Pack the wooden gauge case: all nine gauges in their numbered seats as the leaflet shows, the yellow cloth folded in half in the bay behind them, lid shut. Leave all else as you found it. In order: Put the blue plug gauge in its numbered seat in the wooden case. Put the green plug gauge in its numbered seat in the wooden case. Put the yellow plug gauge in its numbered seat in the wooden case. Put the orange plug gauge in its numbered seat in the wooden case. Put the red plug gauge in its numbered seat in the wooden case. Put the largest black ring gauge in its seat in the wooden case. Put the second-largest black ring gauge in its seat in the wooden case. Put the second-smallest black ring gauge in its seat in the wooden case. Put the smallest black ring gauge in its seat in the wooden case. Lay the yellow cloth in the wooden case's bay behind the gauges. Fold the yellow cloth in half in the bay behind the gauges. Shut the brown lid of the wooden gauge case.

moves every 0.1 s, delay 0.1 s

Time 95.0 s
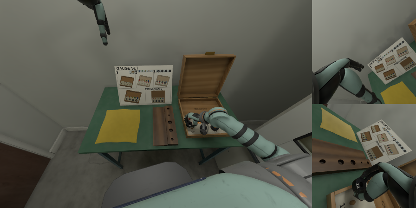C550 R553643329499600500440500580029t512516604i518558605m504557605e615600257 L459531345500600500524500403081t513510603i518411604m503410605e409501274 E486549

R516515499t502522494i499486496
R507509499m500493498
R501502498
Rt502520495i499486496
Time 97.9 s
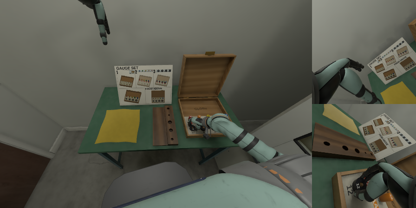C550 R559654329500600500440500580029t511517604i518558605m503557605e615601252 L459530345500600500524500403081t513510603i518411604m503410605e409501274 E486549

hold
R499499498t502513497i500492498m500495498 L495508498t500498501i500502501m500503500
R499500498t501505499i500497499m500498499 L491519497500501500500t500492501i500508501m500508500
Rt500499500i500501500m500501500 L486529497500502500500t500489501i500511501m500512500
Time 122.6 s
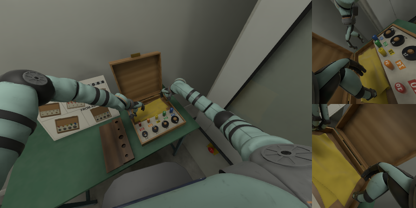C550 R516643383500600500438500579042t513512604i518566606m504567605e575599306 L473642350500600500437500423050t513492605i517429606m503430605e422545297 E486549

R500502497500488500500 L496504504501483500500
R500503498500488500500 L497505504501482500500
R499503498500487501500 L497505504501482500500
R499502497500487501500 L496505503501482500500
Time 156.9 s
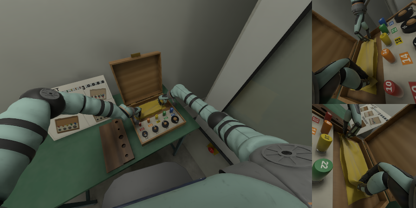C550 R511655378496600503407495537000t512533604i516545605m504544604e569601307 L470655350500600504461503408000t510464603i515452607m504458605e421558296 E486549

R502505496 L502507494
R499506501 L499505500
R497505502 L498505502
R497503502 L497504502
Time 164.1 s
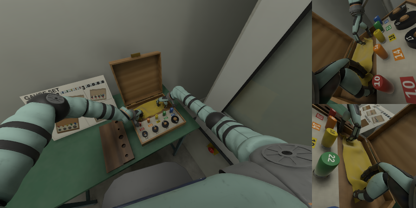C550 R511660377496600501407496536036t513515604i518564605m504563605e567602307 L471660348501600502458502409035t512486605i518436605m503439605e422562295 E486549

hold
Lt500499500
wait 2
R499497499 L500498499
R500496499 L500497499
R500495499 L499495499
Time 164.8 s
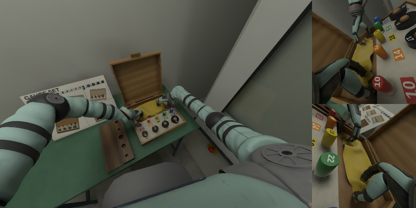C550 R511660378496600501407496536041t513513604i518566605m504566605e567602307 L471660349501600502458502409040t512487605i518434605m503434605e422562295 E486549

R500491499 L499490499
R500484498500501500500 L500485499e501486502
R500473498500504501500 L499474499500494500500e501477503
R500463498501507502500 L496464500500488500500e499468502
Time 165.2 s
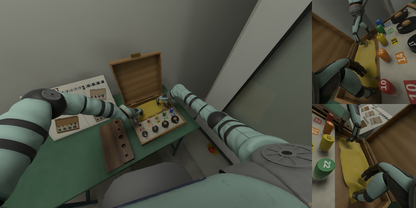C550 R512655377496600502407496537041t513513604i518566605m504566605e569601307 L471655349501600502460502408040t512487605i518434605m503434605e421559296 E486549

R500454498502509502500 L495462498501485500500e497468500
R498449499502511503500 L494464495503483499500e494474498
R494448500502512504500 L491466493504482499500
R490448500502511504500 L488468491504483500500
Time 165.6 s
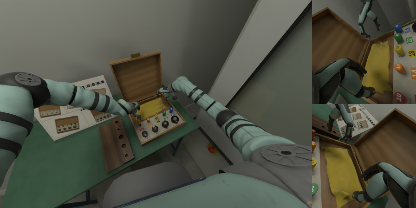C550 R511635378493600505414491551041t513513604i518566605m504566605e577598307 L469639348501600506483506402040t512487605i518434605m503434605e419546296 E486549

R485450501504511505500 L484471487504485500500
R482452502506511506500 L478473483503486500500e484479491
R479452503506511506500 L469477477503490500500e478479487
R477453503506510506500 L462481471503493501500
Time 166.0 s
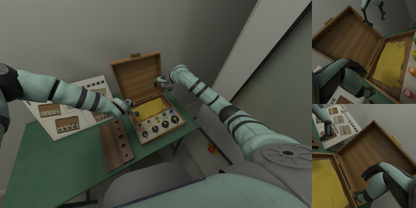C550 R504613379487598514425481564041t513513604i518566605m504566605e579593310 L461627342500599512505512401040t512487605i518434605m503434605e413537293 E486549

R476453502507510506500 L459483468503494501500
R476453502507511505500 L458485468503495500500
R477453503506511505500 L458486468503496501500e456499466
R477454503506511506500 L460487469502496501500
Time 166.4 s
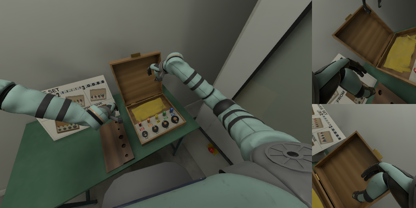C550 R494592382482595526439469573041t513513604i518566605m504566605e573589315 L443619329498599517513517402040t512487605i518434605m503434605e397530282 E486549

R476454504507511506500 L468489476502496501500
R476456508507511506500 L479493483501497501500
R476465518506509505500 L490496491
R474475529504506503500 L498498497500499500500
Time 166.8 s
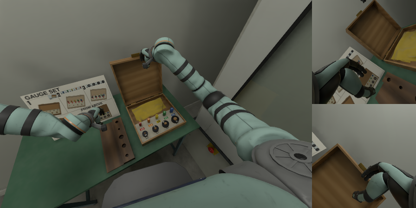C550 R484575385479591536453458578041t513513604i518566605m504566605e561582321 L431616321497598520518520404040t512487605i518434605m503434605e384530269 E486549

R475487538
R478497540
R484500532
R490500521
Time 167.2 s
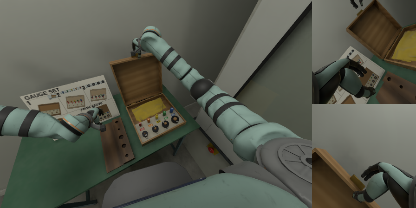C550 R473569400479589540458455579041t513513604i518566605m504566605e546571324 L431616320497598520519520404040t512487605i518434605m503434605e383530268 E486549

R496500510 L501498498
hold
hold
hold
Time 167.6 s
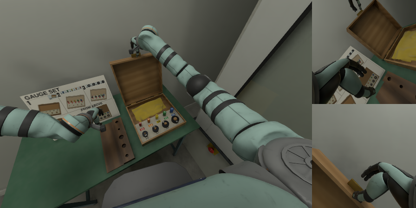C550 R470569406479589540458455579041t513513604i518566605m504566605e541566325 L431616320497598520519520404040t512487605i518434605m503434605e383530268 E486549

hold
hold
R501499499 L501498500
R502499499 L502498501
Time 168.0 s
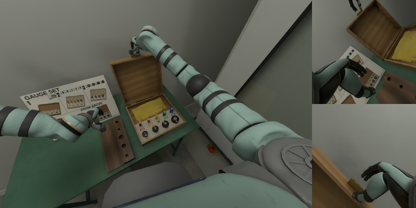C550 R470569407479589541458454578041t513513604i518566605m504566605e541567324 L431616320497598520519520404040t512487605i518434605m503434605e383530268 E486549

hold
hold
hold
R501507499t500495500i500505500m500505500
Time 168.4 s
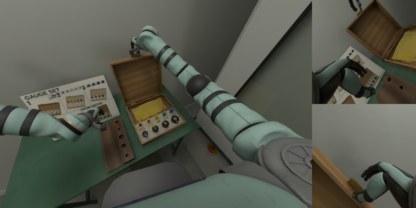C550 R470570407479589541458454578041t513513604i518566605m504566605e541567324 L431615321497598520519520404040t512487605i518434605m503434605e383530268 E486549

R501516498
R504517493t500496500i500504500
R508513486
R516503473499500500500
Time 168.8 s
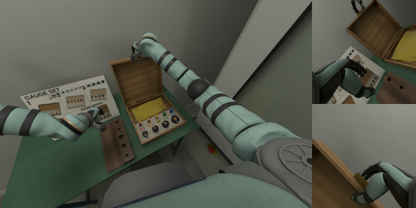C550 R471576405479589541458454578051t513508604i518572605m504571605e543571324 L431616321497598520519520404040t512487605i518434605m503434605e383530268 E486549

R523494460
R526492452498500499500i500497500
R527494451e528518493
R526498453497500499500i500497500m500498500
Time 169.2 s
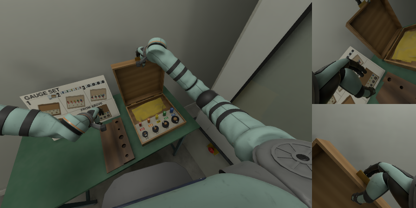C550 R480575387479589540458455579051t513508604i518572605m504572605e554582321 L431615321497598520519520404040t512487605i518434605m503434605e383530268 E486549

R524502456497500498500
R520503462497502498500i500497500m500499500
R516504469498504499500
R514504477502509501500i499500500 L500499499
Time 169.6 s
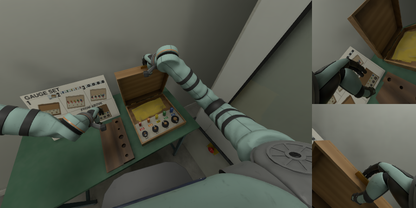C550 R489576370481591538459458581050t513508604i518570605m504570605e564589317 L431615321497598520519520404040t512487605i518434605m503434605e383530268 E486549

R513503482506513502500i500501500
R514505481507514502500
R515509478507513502500
R516514474507512502500
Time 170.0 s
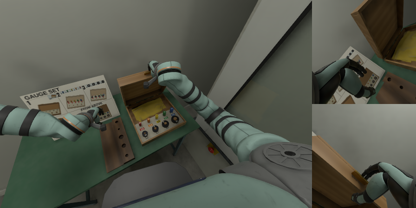C550 R496579361486586548476450583050t513508604i518570605m504571605e565597311 L431615321497598520519520404040t512487605i518434605m503434605e383530268 E486549

R517519471507513501500e505525476
R519525468507514500500e507526471
R519530465508515500500e509527466
R519535464509517500500e509526464
